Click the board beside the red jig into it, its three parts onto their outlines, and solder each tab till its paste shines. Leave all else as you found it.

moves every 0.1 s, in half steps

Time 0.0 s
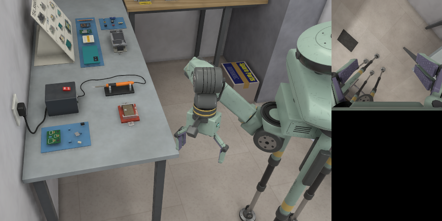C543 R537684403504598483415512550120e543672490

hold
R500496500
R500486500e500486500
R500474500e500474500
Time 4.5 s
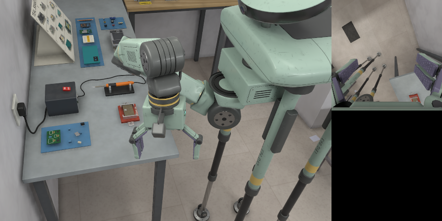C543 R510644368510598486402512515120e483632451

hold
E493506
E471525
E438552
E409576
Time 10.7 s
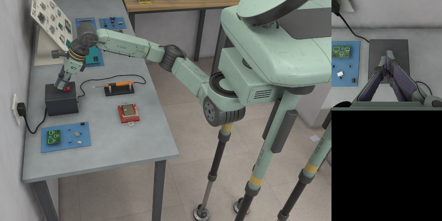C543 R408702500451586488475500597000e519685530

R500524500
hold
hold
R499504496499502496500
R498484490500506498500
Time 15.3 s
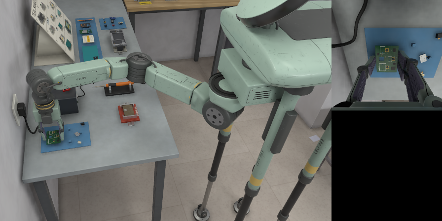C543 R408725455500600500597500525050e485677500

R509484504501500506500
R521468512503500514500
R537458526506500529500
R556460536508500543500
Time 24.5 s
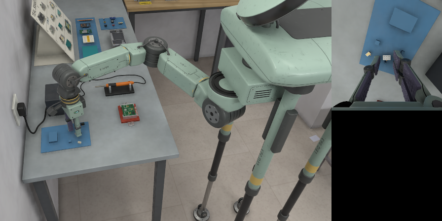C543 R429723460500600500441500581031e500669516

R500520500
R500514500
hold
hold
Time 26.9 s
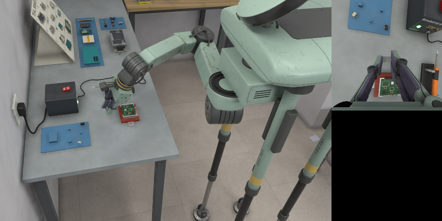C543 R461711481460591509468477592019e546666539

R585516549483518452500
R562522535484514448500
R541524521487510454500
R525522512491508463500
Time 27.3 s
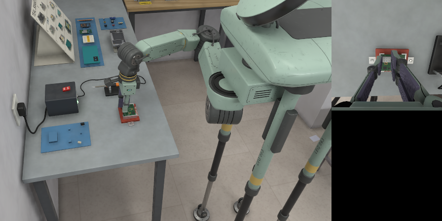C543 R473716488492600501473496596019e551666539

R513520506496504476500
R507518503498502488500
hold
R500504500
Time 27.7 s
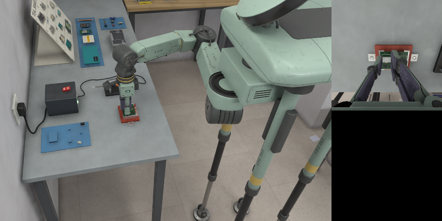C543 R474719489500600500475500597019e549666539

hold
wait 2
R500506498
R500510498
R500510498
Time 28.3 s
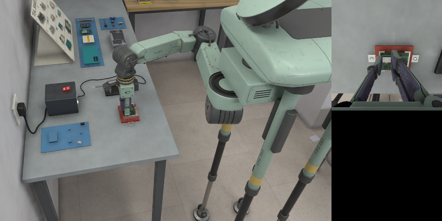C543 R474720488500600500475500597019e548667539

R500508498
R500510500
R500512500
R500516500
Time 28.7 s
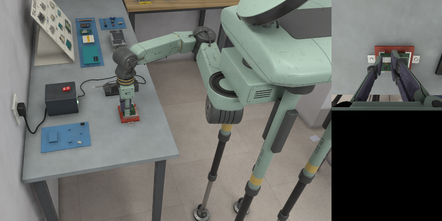C543 R474721488499600500475500597019e548667539

R500522500
R500528500500500498500
R500532498
hold
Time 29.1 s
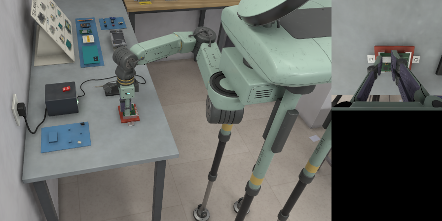C543 R474721488499600500475500597019e548668539

hold
R500524500
R500516500
R500510500
R500504500
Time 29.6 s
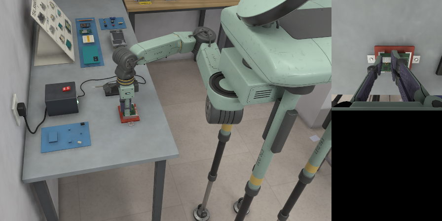C543 R474721488500600500475501597019e548668539

R500500500
R500498500
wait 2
R500496500502500500510
R500496500502500500508
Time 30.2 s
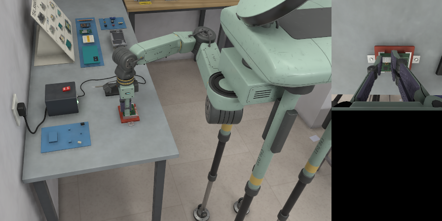C543 R474721488500600500475500597020e548667539

hold
R500500500
hold
hold
hold
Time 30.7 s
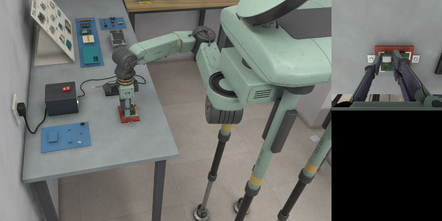C543 R474720488500600500475500597027e548667539

R494486499501500506500
R485472497503498514500
R474468493507498525500
R461470489511498539492
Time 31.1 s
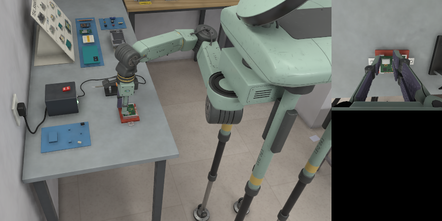C543 R470715487487599504474493596027e549665539

R437474481516496550500e500504500
R416476475518494554500
R398486466514492540500
R389496464507492517500
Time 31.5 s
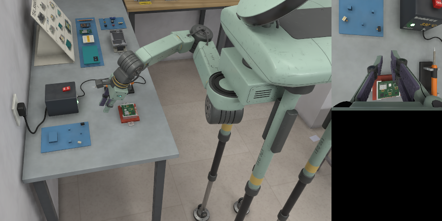C543 R452711482458590512475475594019e544665538

R392512465499492486500
R402524468493494463500
R428528475487494454500
R454530480487496454500
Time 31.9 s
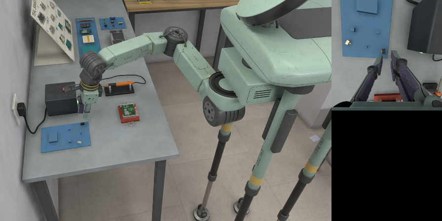C543 R434716476481598505466488593019e519664529

R475528488489496461500
R486524492491498471500
R493520497495500485500
R498518498499500494500
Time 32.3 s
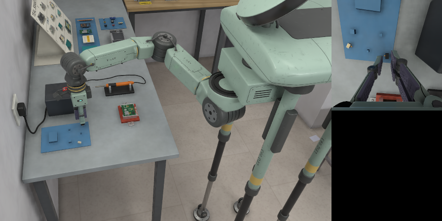C543 R432721474499600500464500593019e508666523

hold
hold
R500500500500500500500
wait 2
R498510500
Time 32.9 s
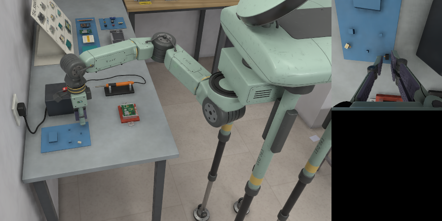C543 R432722474500600500464500593019e508667523

R498518500500498500500
R500520500
R500514500
hold
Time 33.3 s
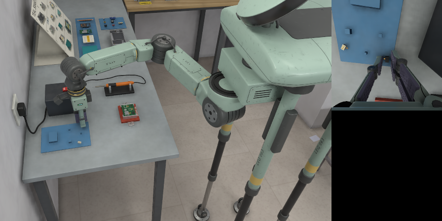C543 R431725474500600500463500593019e507669523

hold
R500500500500500500481
hold
hold
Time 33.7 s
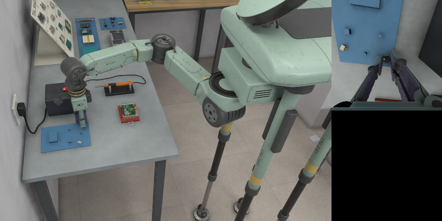C543 R431725474500600500463500593015e507669523

hold
hold
hold
hold
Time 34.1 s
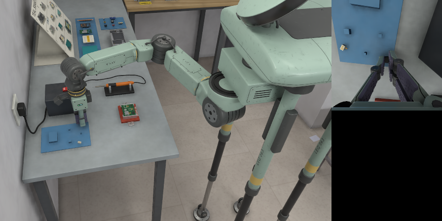C543 R431725474500600500463500593009e507669523

hold
hold
hold
R505486503501496504500
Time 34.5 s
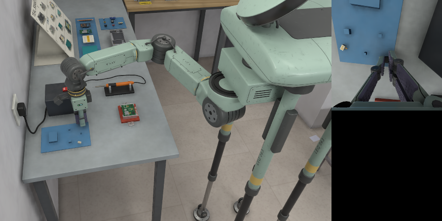C543 R431725474500600500463500593008e507669523

R510472508504490509500
R517464513508480521500
R523466516514470530500
R533470522519460537500e579490542
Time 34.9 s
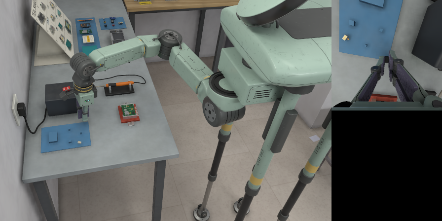C543 R435719477486599505451489587008e515665528

R542470529525454538500e594494545
R553472535529450533500e603494542
R560474539531446525500e611490536
R565480543530444511500
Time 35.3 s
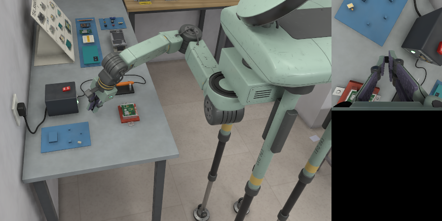C543 R445713484459590514431460560008e536664536

R571484544530442498500
R571492542524442485500
R567500540517444472500
R562508537511444461500
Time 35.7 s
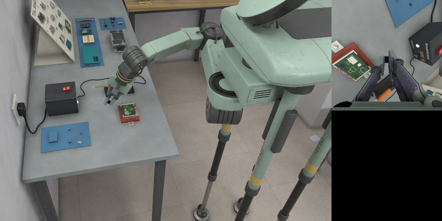C543 R460711493460591512411459518008e556662539

R555512530506450456500
R543516522500454455500
R534518516494462458500
R523520512493470465500
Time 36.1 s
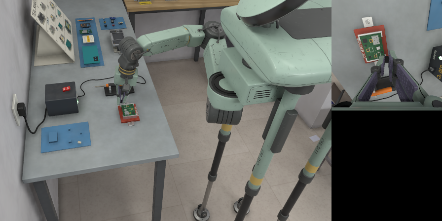C543 R469714498486599504402487486008e557661539

R516520507495476472500
R509518502497484482500
R504516501498492490500
R500510502
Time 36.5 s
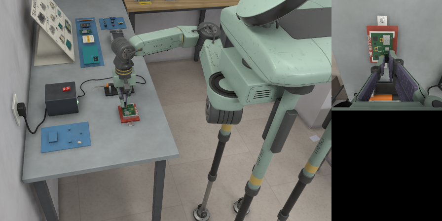C543 R472718499500600500403500474008e552662539

R500504500
hold
hold
hold
R502504500
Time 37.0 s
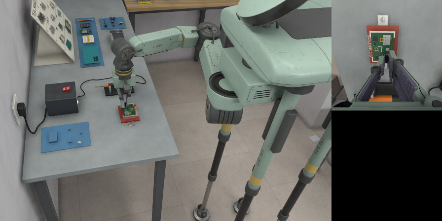C543 R472718499501600500403501474008e552662539

R502510500500498502500
R502512498
R502508498
R500508500
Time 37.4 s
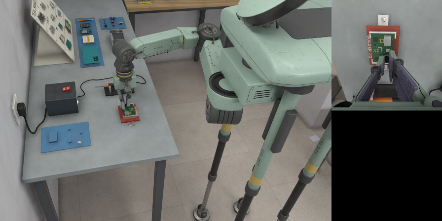C543 R472720499500600500404500473008e553663539

R500512500
R500514500
R500520500
R500526498
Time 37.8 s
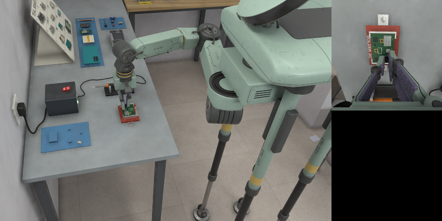C543 R472721499499600500404499473008e553664539

R500530498
R500530498
hold
hold
R500522500
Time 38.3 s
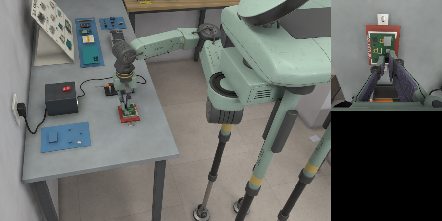C543 R472721499499600501404499473008e553664539

R500514500
R500508500
R500502500
R500498500
R500496500
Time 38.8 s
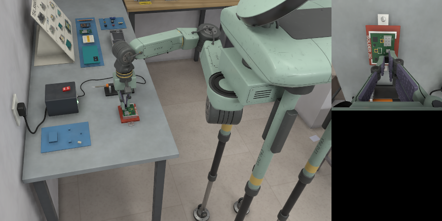C543 R472721499500600500404500473008e553664539

hold
hold
R500496500500500500510
R500496500500500500508
hold
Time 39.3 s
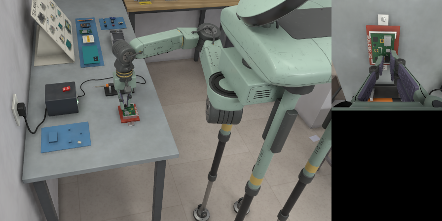C543 R472720499500600500404500473017e553664539

hold
hold
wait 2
R495488495501506504500
R490474488501512508500
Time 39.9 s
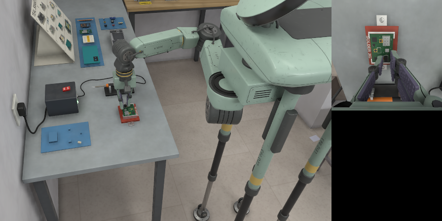C543 R471719498498600501403498476016e553663539

R484470481501524518500
R479476473501536528500
R471480467501548536500
R464482458497554539500
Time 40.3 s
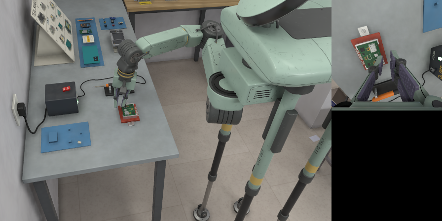C543 R466714492478597505403478503016e555660539

R458484451491558540500
R455486447486558535500e471500497
R452490442482560532500
R450494438477560527500
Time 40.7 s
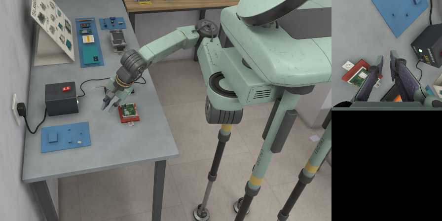C543 R457711481458590509421458545016e549659538

R452496440473560519500
R452500438470562512500
R452504438468562504500
R452508438467562496500
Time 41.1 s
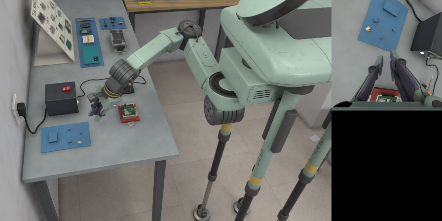C543 R446711468456589510452468582016e532659534

R456510441470560489500
R461512444470560481500
R464516450473558475500
R469520457476556472500
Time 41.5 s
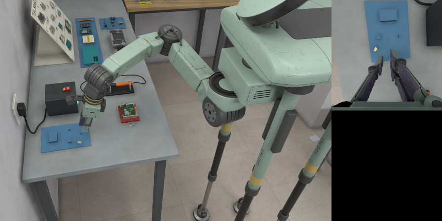C543 R438714456474596506489491599016e513660525

R475522462480552469500
R480522469484546468500
R488522480489536474500
R493520487494528481500
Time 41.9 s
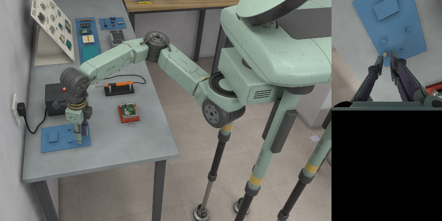C543 R435719451496600501519500598016e500663516

R497518493498518488500
R497514496499510494500
R498508500
hold
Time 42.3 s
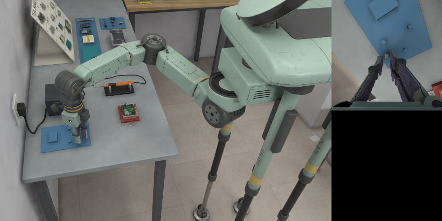C543 R434721450500600500526500597016e498664514

hold
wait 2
R498508498
R496516499498498500500
R496518499
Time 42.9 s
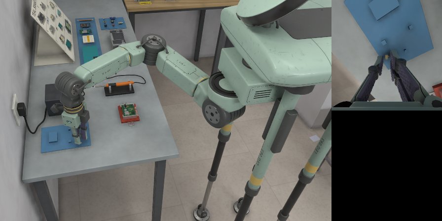C543 R434723450500600500525500597016e498665514

R498514500
R498510500
R500506500
R500502500
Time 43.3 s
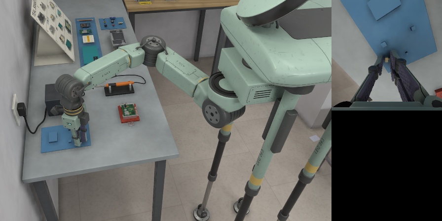C543 R433725450500600499525501597016e498666514

R500500500500500500484
hold
hold
hold
